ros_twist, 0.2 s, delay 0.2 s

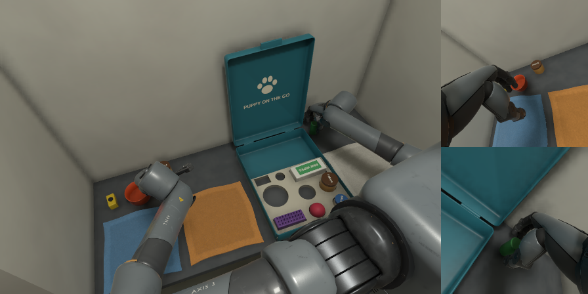R 617 -276 50, -1 0 -100, 99 -14 -1, 52, tips 17 12 124, 27 81 125, 6 81 124, -13 40 67. L 526 411 198, 0 2 -100, -96 -29 -1, 51, tips 17 -13 123, 27 -81 125, 6 -81 124, -13 -40 66. Base. Camera 6 382 930, 61 -23 -76, -44 -89 -9

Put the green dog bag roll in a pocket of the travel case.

right_twist: {linear: {x: 0.000, y: 0.000, z: 0.000}, angular: {x: 0.00, y: 0.00, z: 0.00}}
right_gripper: {position: 0.037}
right_thumb: {thumb_x: 0.000, thumb_y: 0.017, thumb_z: 0.000}
right_index: {index_x: -0.002, index_y: -0.019, index_z: 0.000}
right_middle: {middle_x: 0.000, middle_y: -0.018, middle_z: 0.000}
right_ring: {ring_x: 0.000, ring_y: 0.000, ring_z: 0.000}
left_twist: {linear: {x: 0.000, y: 0.000, z: 0.000}, angular: {x: 0.00, y: 0.00, z: 0.00}}
left_gripper: {position: 0.052}
left_thumb: {thumb_x: 0.000, thumb_y: 0.000, thumb_z: 0.000}
left_index: {index_x: 0.000, index_y: 0.000, index_z: 0.000}
left_middle: {middle_x: 0.000, middle_y: 0.000, middle_z: 0.000}
left_ring: {ring_x: 0.000, ring_y: 0.000, ring_z: 0.000}
cmd_vel: {linear: {x: 0.000, y: 0.000}, angular: {z: 0.00}}
